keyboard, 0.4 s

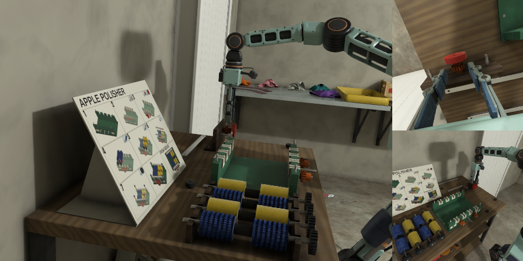R 148 280 1449, 0 100 -1, -23 -1 -97, 50. Base. Camera 400, 2 23 97, 100 -7 0

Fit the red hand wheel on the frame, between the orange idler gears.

> f12
